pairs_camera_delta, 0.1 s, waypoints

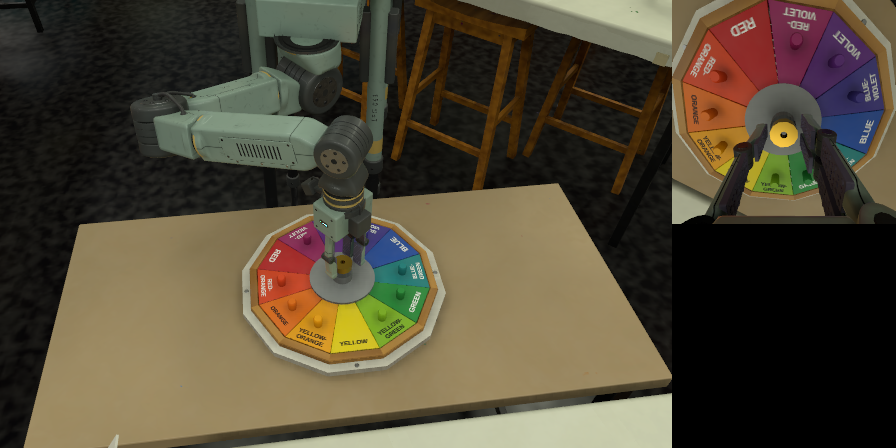R 12 62 998, 0 70 72, 71 -51 49, 42. Base. Camera 830, 0 -70 -72

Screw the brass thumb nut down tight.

position x=+0 y=+0 z=+0 rotation rx=+0.0 ry=+1.0 rz=+1.1 grip=-20 | base forward=+1 left=+0 turn_left=+0.0
